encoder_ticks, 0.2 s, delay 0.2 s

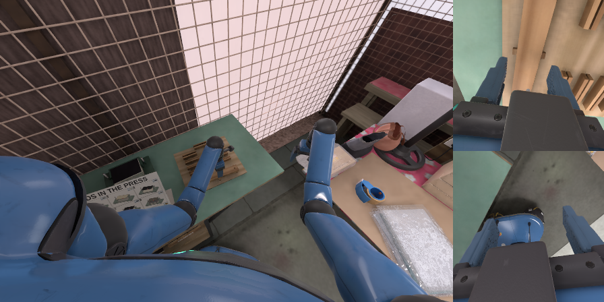R joints 2 33 79 0 -112 -2, 617 -235 201, 0 0 -100, 0 -100 0, 94. L joints -5 16 83 1 -100 132, 533 174 78, -2 -1 -100, 80 61 -2, 60. Torso joints 722. Base. Camera 102 18 879, 57 14 -81, 24 -97 0
2071,2423,2944,2048,777,2025,94,1993,2235,2987,2059,913,3552,60,722,0,0,2048

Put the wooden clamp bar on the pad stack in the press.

2071,2423,2943,2048,777,2025,94,1988,2236,2944,2053,953,3557,60,722,0,0,2048
